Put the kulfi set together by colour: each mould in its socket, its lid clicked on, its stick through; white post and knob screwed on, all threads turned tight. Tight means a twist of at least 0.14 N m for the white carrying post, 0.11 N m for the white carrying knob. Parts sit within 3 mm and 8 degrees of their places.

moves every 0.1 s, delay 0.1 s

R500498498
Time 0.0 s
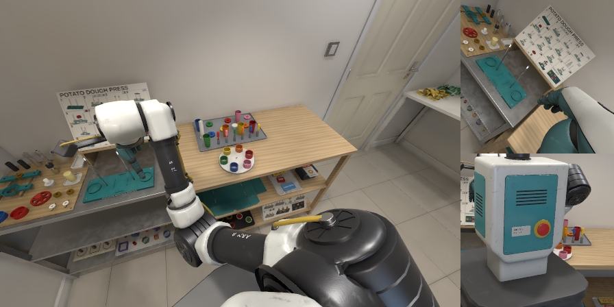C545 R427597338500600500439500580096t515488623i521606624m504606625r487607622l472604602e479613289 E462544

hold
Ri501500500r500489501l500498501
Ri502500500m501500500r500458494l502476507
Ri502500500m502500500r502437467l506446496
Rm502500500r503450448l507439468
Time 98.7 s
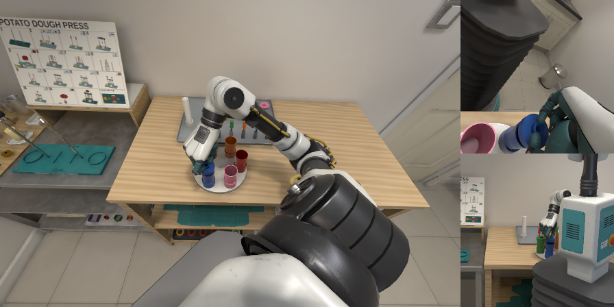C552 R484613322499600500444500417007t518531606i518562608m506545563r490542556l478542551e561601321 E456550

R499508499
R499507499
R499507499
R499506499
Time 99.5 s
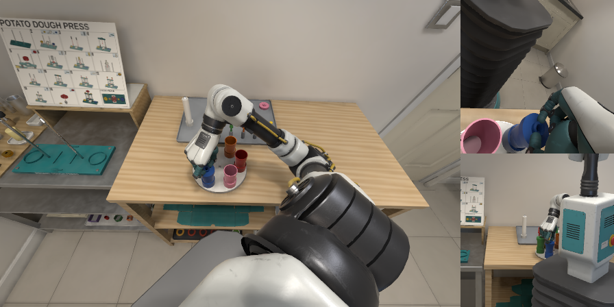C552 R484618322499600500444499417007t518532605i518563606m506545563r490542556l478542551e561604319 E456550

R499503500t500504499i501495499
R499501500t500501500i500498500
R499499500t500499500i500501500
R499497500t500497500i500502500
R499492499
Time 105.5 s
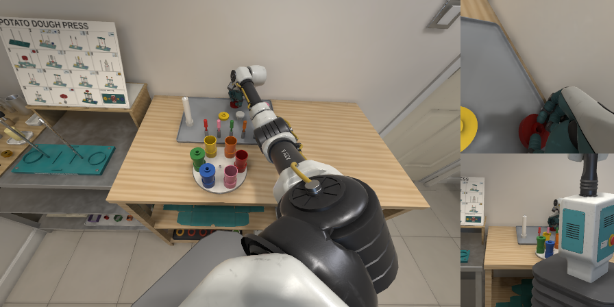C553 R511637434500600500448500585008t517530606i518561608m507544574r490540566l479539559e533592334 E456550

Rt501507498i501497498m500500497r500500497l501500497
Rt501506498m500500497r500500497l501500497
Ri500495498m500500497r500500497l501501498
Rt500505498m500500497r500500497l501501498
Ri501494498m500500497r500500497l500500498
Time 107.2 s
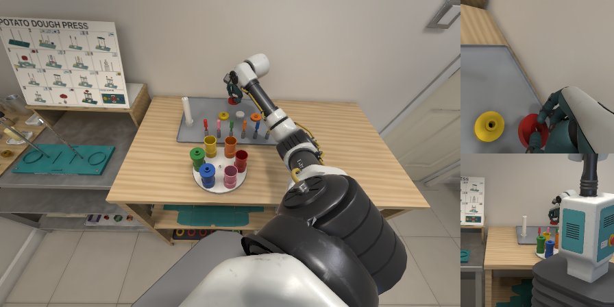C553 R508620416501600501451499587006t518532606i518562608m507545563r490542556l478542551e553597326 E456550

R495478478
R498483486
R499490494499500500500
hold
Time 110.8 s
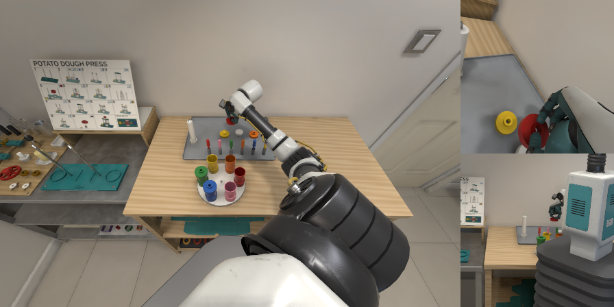C551 R502635411500600500453500588006t518532606i518562607m507545563r490543556l478542551e552606322 E456550

B493495506
B487490512
B480484519
B475480524
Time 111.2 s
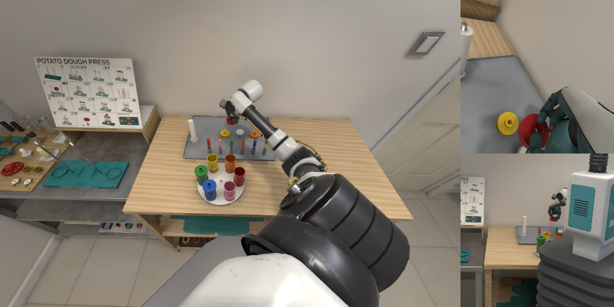C551 R503635411500600500453500588006t518532606i518562607m507545563r490543556l478542551e554605322 E456550

B471477528
B468475530
B466473532
B465472533
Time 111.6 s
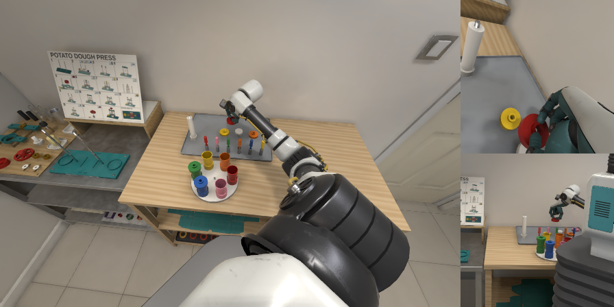C551 R502635411500600500453500588006t518532606i518562607m507545563r490543556l478542551e553605322 E456550

B466472533
B467473532
B470476528
B474480524
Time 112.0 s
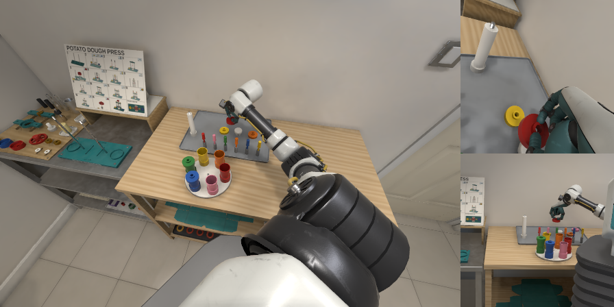C551 R502635411500600500453500588006t518532606i518562607m507545563r490543556l478542551e552606322 E456550

B479484520
B484488515
B491493509
hold
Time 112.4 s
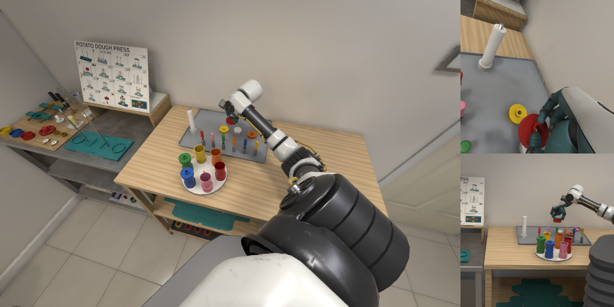C551 R501634411500600500453500588006t518532606i518562607m507545563r490543556l478542551e551606322 E456550

hold
hold
hold
hold
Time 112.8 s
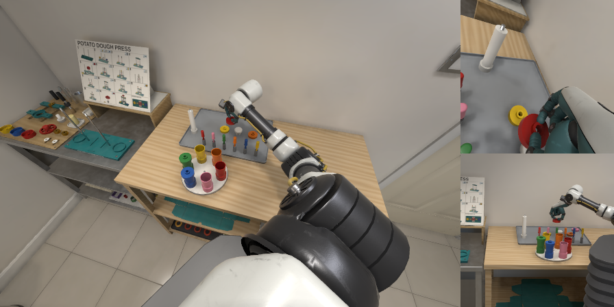C551 R502635411500600500453500588006t518532606i518562607m507545563r490543556l478542551e553606322 E456550

hold
hold
hold
hold
R499495494
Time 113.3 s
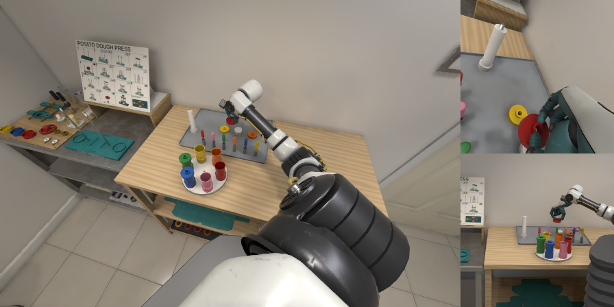C551 R502635411500600500453500588006t518532606i518562607m507545563r490543556l478542551e552605322 E456550

R498493488
R496491477
R493491467
R491492455500501500500
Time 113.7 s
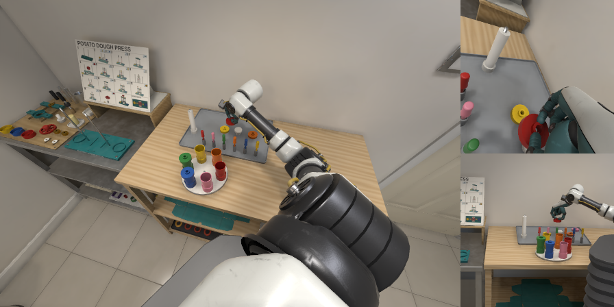C551 R501633408500600500453500588006t518532606i518562607m507545563r490543556l478542551e556605321 E456550

R490495449
R489498445
R489499444499501500500
R489501444
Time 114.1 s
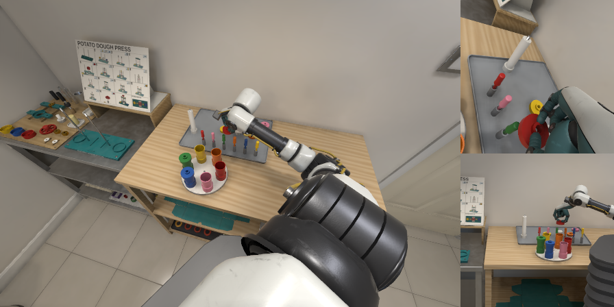C551 R498631392500600501454499589006t518532606i518562607m507545563r490543556l478542551e566605315 E456550

R489502445
R488503445
R488503447500501500500
R489503452
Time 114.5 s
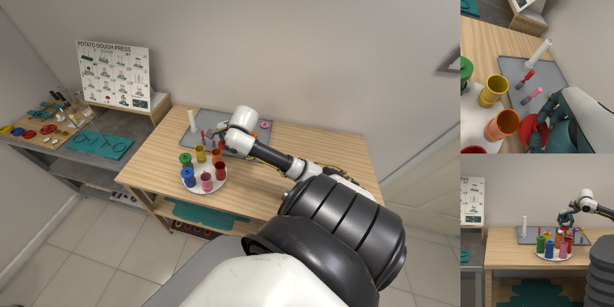C551 R494632370500600501455499589006t518532606i518562607m507545563r490543556l478542551e569610305 E456550

R491503459
R493503471499500499500
R495503481
hold
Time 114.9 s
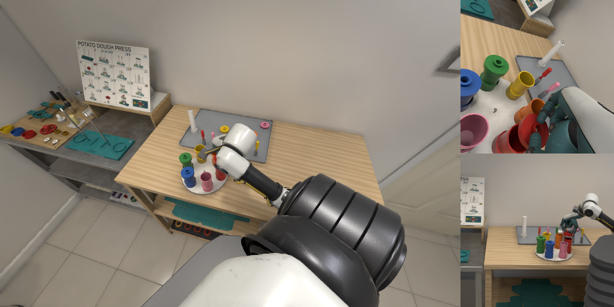C550 R490634352500600501456499590006t518532606i518562607m507545563r490543556l478542551e557626289 E456550

R498500497
hold
hold
hold
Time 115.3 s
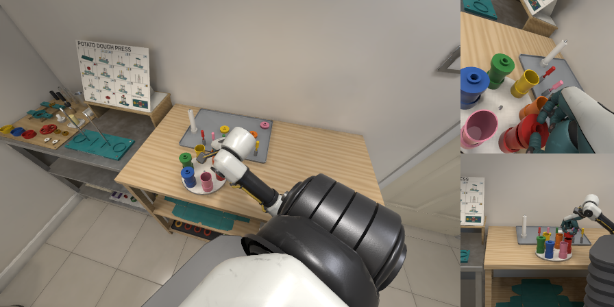C550 R490634350500600500456500590006t518532606i518562607m507545563r490543556l478542551e554628285 E456550

hold
hold
R497500500
hold
hold
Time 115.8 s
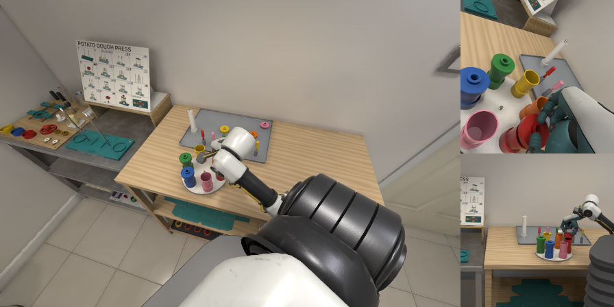C550 R489635350500600500456500590006t518532606i518562607m507545563r490543556l478542551e553628285 E456550

R498499499
hold
hold
R499503498
